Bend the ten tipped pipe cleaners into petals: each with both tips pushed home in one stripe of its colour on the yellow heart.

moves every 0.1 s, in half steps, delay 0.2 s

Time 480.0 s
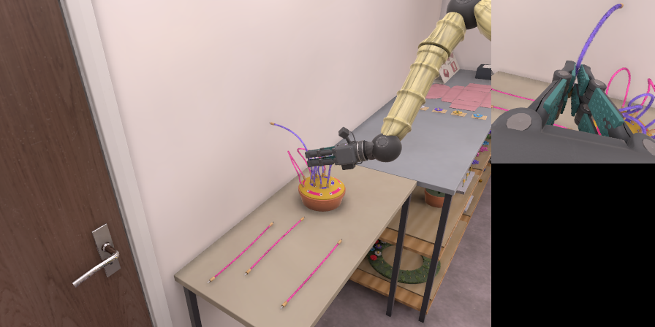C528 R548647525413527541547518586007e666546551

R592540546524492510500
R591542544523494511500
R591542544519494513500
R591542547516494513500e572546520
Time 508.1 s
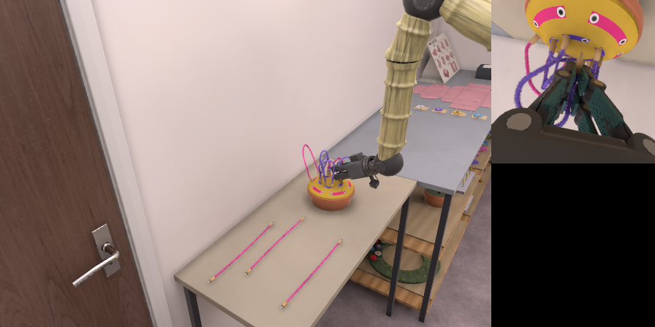C528 R570676548450551570419500442006e606527496

hold
R500504500
R501510501
R501510501499502499500
R499508501
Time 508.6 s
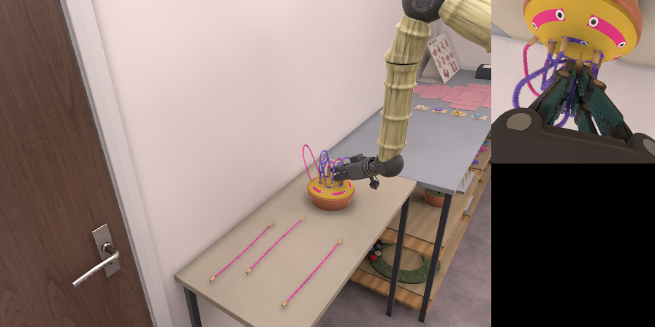C528 R571677548450551570419500442006e606528496

R500506500
R501506499
R500508500
R500512500
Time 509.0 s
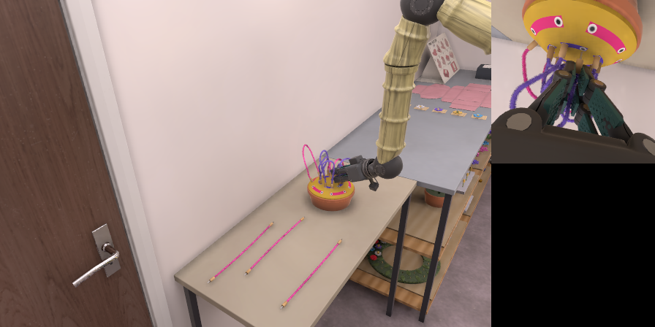C528 R571679548451552570418500443006e605529496

R500512500
R501512499
R501512499
hold
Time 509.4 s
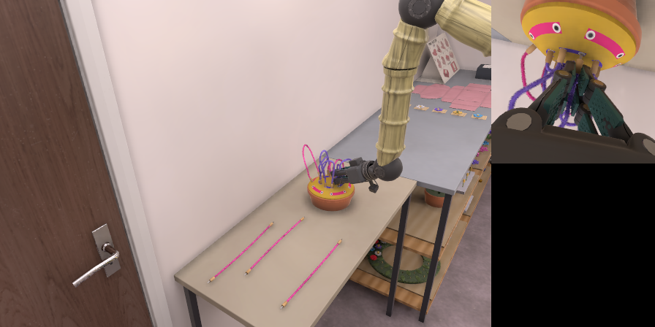C528 R570680549451551570418500443006e605531497

hold
hold
R501516499
R501524499
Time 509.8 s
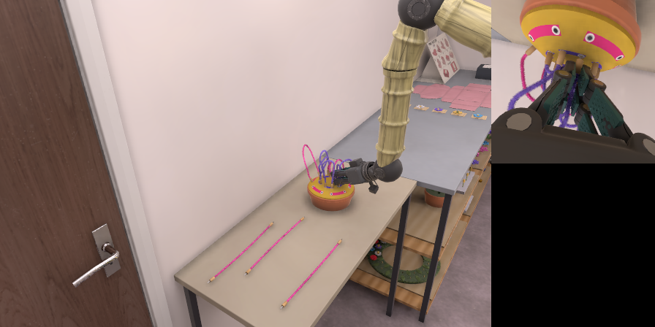C528 R570681548451551571418500443006e605532497

R500530500496500499500
R500534500
R500532500
hold
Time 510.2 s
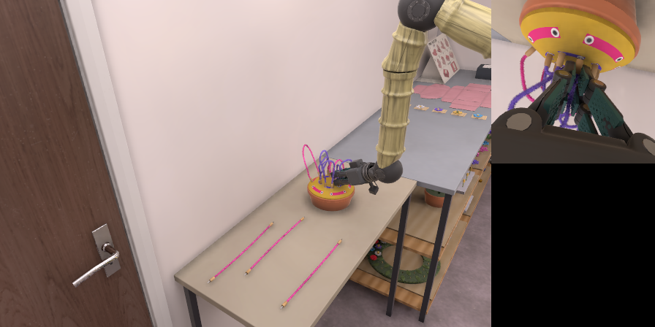C528 R571681548450551571418500443007e604533498

hold
hold
hold
R500510500
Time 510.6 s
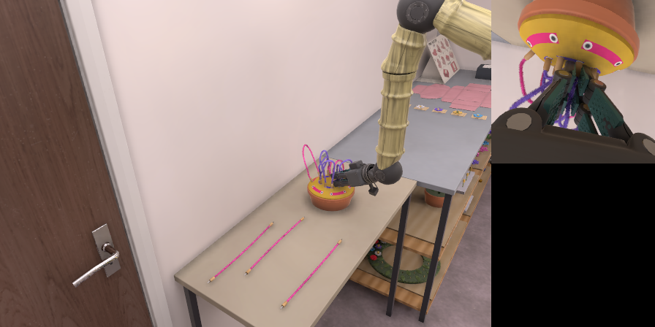C528 R571683548450551571418500443006e604534498

R500502500497500497510
R500500500
R500500500
hold
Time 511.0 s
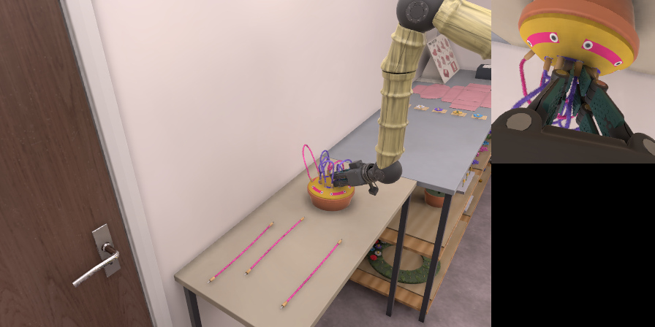C528 R571682548451552570418500443016e604533497

R501500499
R504496496
R510492490500500500506
R511490486
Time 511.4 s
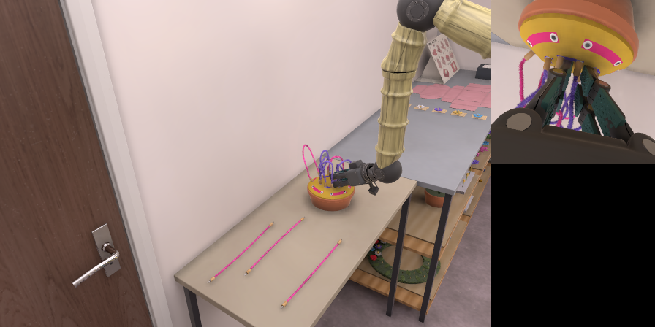C528 R571682548451552570418500443016e604532497

R511492486
R507496490
hold
R503500497
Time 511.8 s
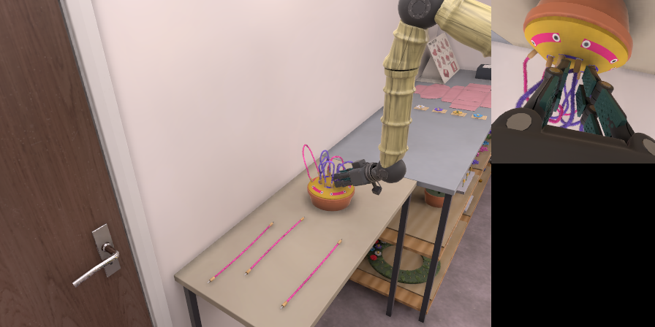C528 R573681546451552570418500442022e605531496

hold
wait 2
R504498496
R507498493
R507496490
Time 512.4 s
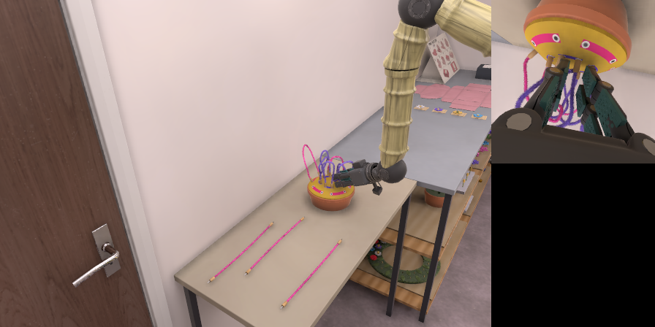C528 R573681545451552570418500442022e605531496

R504496490
R504498490
R506498491
R506496491
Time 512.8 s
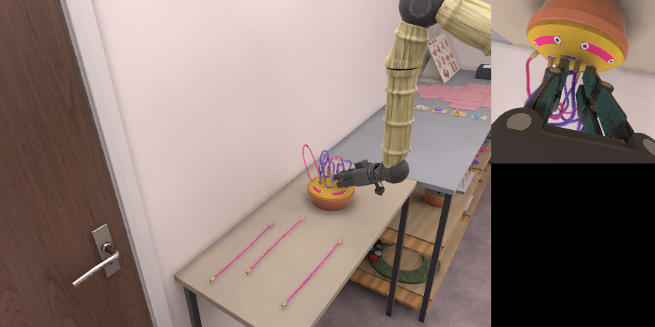C528 R574680543451552570418500443022e605530495

R507496490
R507498490
R507498490
R507498490
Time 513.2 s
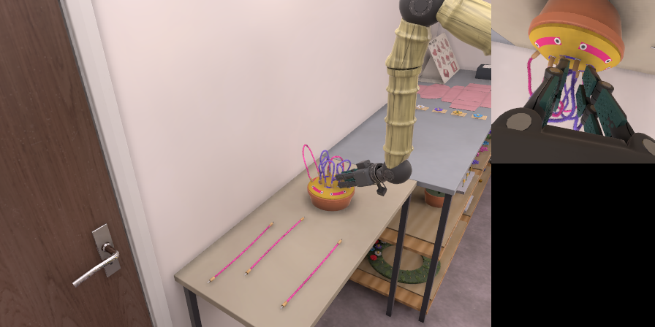C528 R576679541451552570418500443022e605529495

R506498491
R506498491
R507496490
R507496490
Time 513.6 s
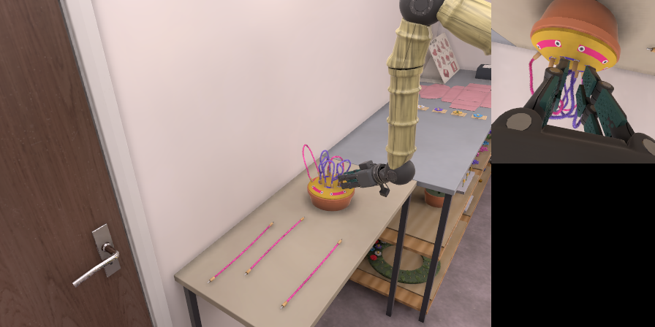C528 R577679539451552570418500443022e604529494

R507498493
R507498493
R506496491
R506496491
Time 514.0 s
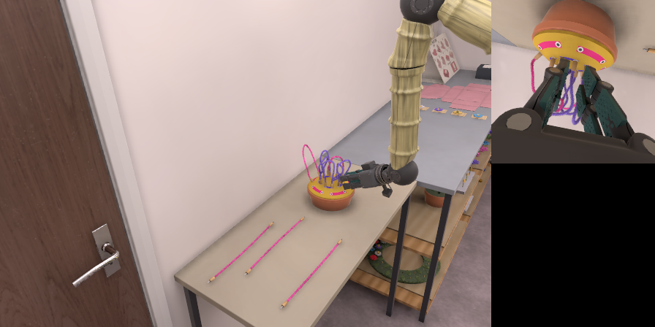C528 R578679538451552570418500443022e604528493

R507496490
R507498490
R506498491
R506496491
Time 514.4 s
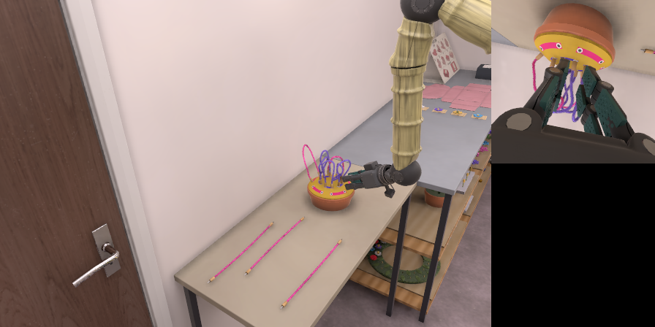C528 R580678535451552570418500443022e604528493

R504496493
hold
hold
R500472500499500501509
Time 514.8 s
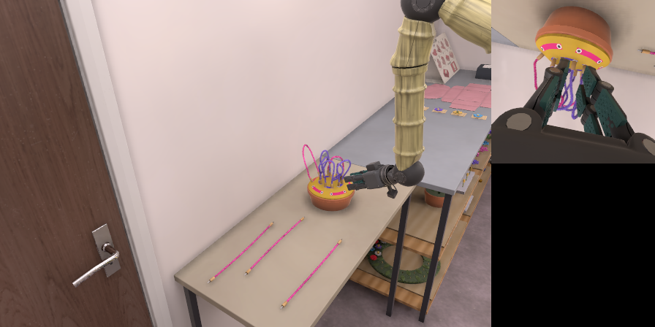C528 R581677534451552570418500443022e604527492

R500442500499500501518
R501418499
R501406499
R500396500
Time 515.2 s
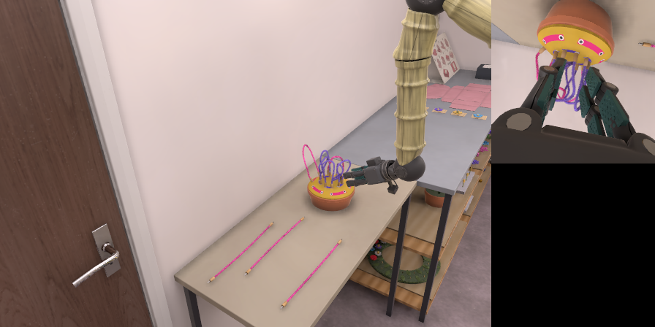C528 R581669534451552570418499443040e609516489

R499388501
R499384501
R500388500
R500402500
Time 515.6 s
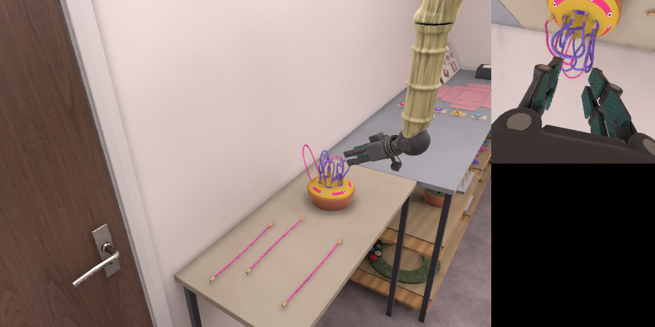C528 R581645534451552570418499443040e624493478

R501422501
R500444503
R499464501
R497484500
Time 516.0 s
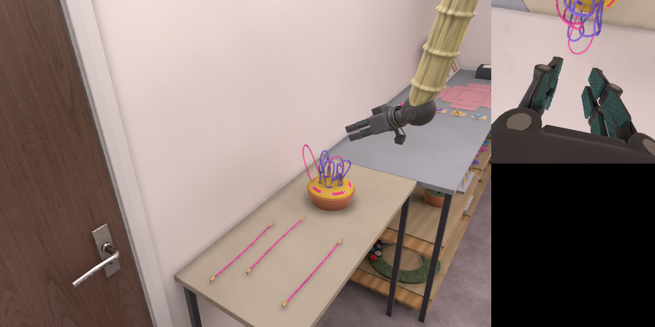C528 R581625534450552569418499442040e636479468

hold
R500500500
hold
hold
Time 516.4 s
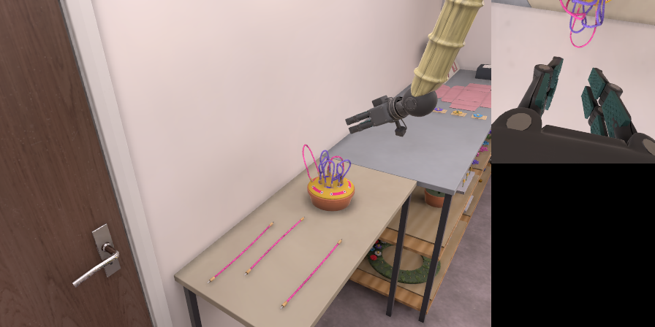C528 R581622534451552569418499443040e637478467

R496500496499498499500
R484506490497494497500
R471510481496490496500
R459516471493486496500
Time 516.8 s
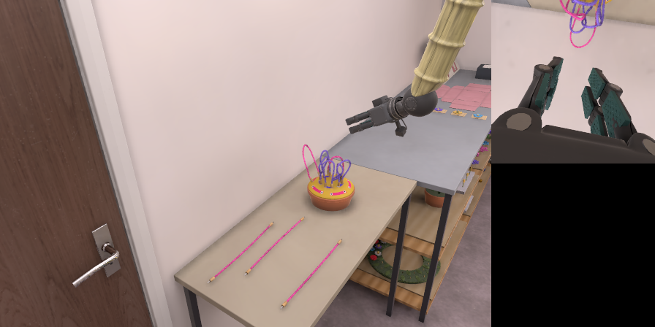C528 R580622534450553568419499441040e637478467

R446520458491482494500
R433524446489476492500
R423526433487470490500
R417528422486466489500
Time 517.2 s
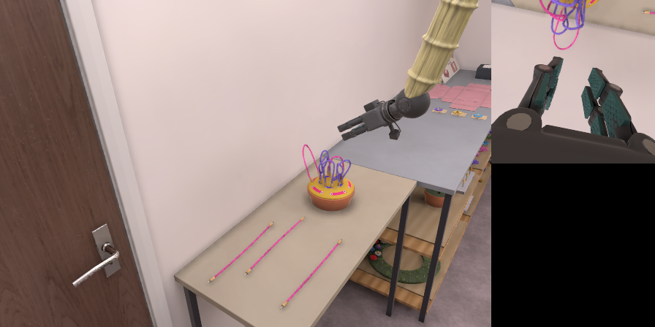C528 R570626526445559559426499432040e635480468

R413526409484460487500
R408522396486456486500
R410520386486454486500
R412514378487450485500
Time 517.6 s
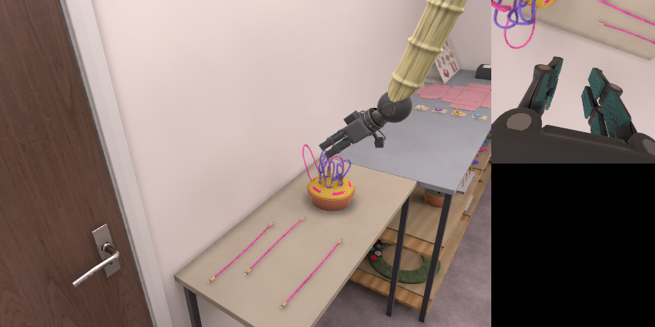C528 R548633505437571533450496413040e633483471

R419508371490446485500
R429504369490444485500
R441500369491444483500
R453498370493446482500
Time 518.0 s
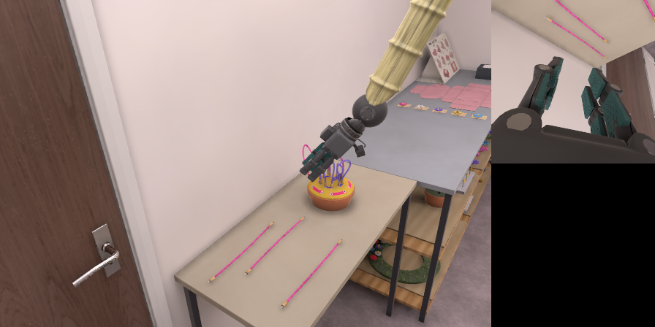C528 R532635481439579506481494402040e629488477

R469500372494446480500e479538538
R483500380497446480500e479544547
R495498394500448480500e478548548
R500494408503452480500e476550547
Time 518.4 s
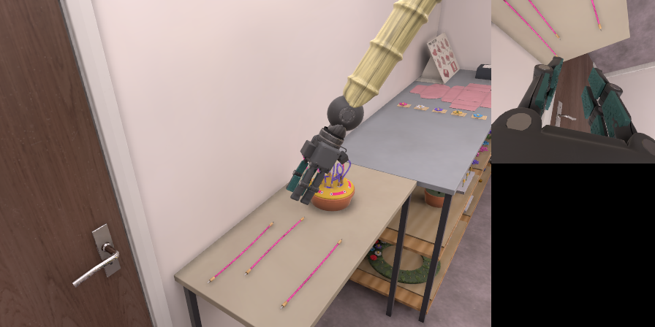C528 R522635453454587481521489403040e624495483

R501490422504456482500e476552544
R499484438507458484500e476554541
R497478455510460487500e478554540
R493472470513466490500e479552536
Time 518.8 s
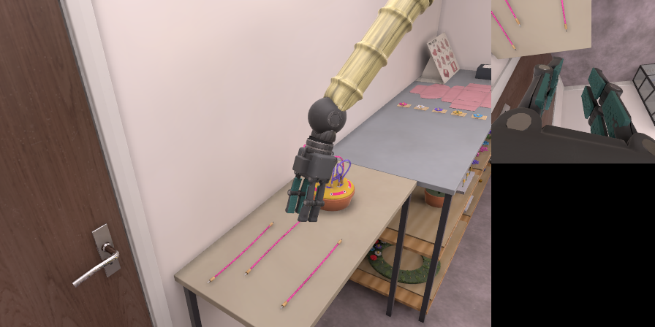C528 R522634434476593471551487415040e619505491

R490468485515470490500e482550533
R486466497517474491500e482550530
R483464509517478494500e483548528
R480466520517484497500e485548527
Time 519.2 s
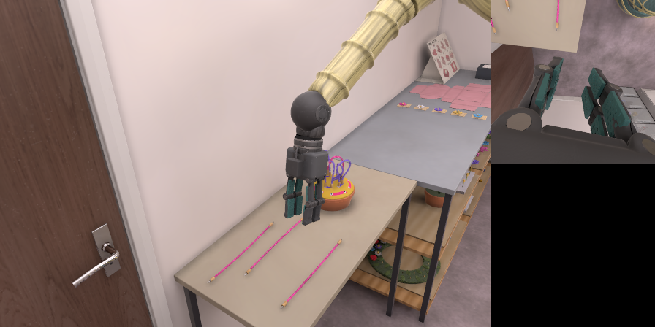C528 R520626429492597479572491431040e615516498

R476472533517488497500e486550526
R474482541516492496500e486554526
R474494547514494497500e486554526
R477502550511498497500e490548524
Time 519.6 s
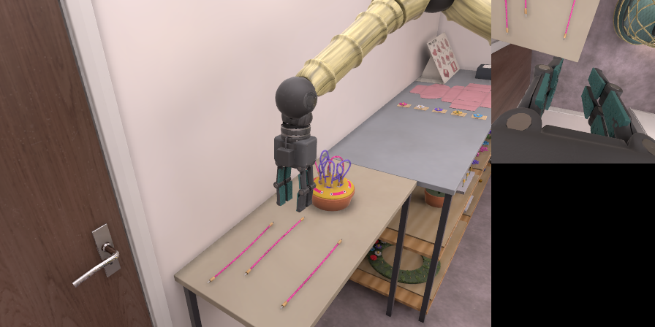C528 R515620434497599490578496438040e612527504

R482508547508500497500e492542520
R486510543508500497500e495538517
R488512538508500497500e496532513
R489510531507502499500e497528511
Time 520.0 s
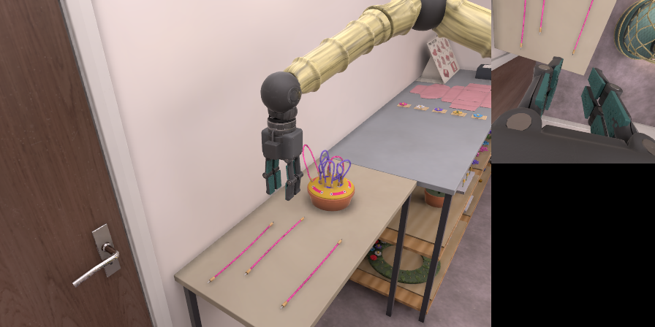C528 R511621445500600497579499439040e610537509

R493508524504502499500e499522510
R496504518e499514507
R497502511503500500500e499508504
hold
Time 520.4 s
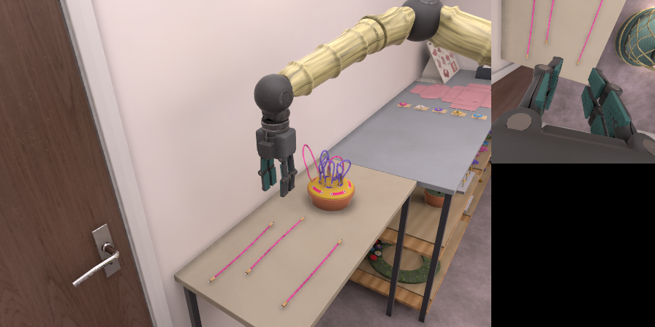C528 R509623452501600501579500438040e610542511

hold
R501500499
hold
R500500500
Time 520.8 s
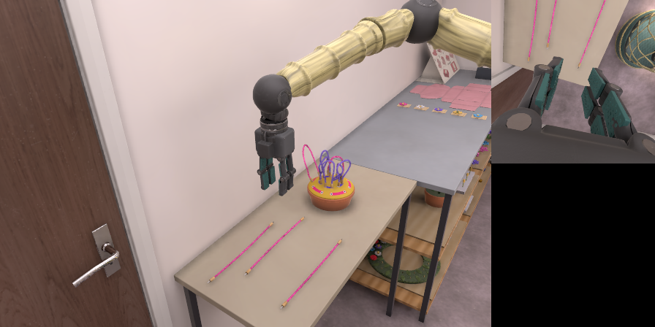C528 R509623453501600502579500438040e610543511

R494512503
R487530507
R482546513499502499500
R476558519e484540499
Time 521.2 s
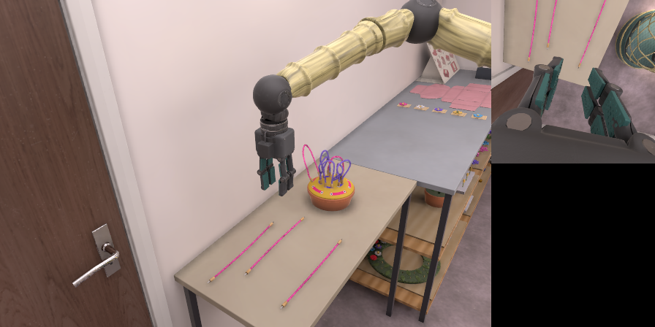C528 R508626454501600502579500438040e609544511

R473566522e484546499
R473568522e480548495
R473572522e480552495
R469576523e479552490
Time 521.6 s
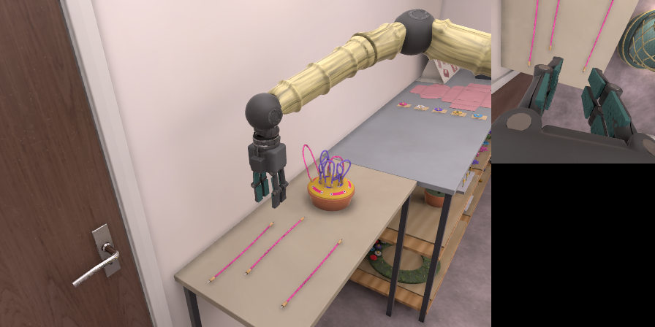C528 R503638458502600501578499437040e605554510

R466582526e479554488
R465588527e479558485
R466592526e476568482
R468596524e477572480
